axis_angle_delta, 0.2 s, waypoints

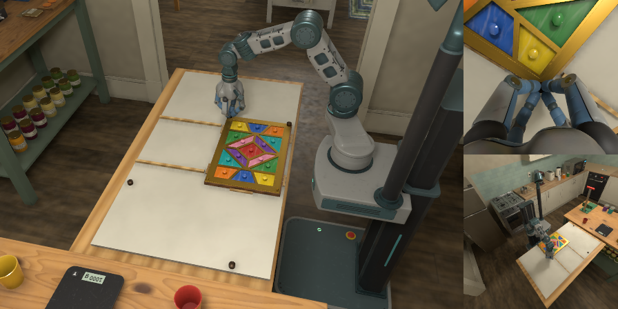R 531 -174 903, 0 0 -100, 99 -15 0, 9, tips 0 -13 156, 15 0 154, 0 15 155, -14 0 154. Base. Camera 242 1056 1894, 16 -70 -70, -98 -22 0

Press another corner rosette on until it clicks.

position: 0.0 0.0 -0.7; rotation: 0.82 -0.57 0.01 0.2; gripper: 0.7; thumb: 0.0 0.1 -0.1; index: -0.1 0.0 0.0; middle: 0.0 -0.1 0.0; ring: 0.0 0.0 0.0
base: 0.0 0.0 0.0
